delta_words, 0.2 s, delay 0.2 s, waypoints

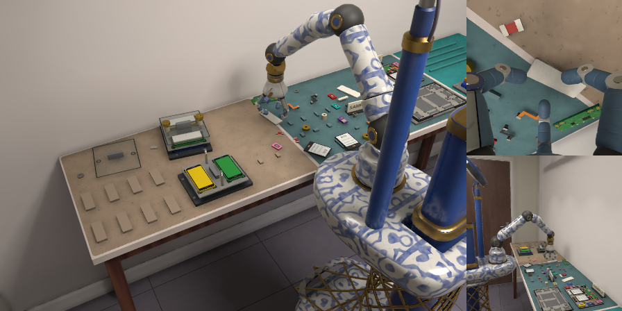R 120 1007 1443, 1 100 0, -60 0 80, 50, tips 0 -33 134, 28 16 134, -28 17 133. Base. Camera 1046, -2 64 77, 100 4 0

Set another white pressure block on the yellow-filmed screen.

R right 4 down 38 tipaway 0 open 1t500500501i500501500m500500500 B500500500
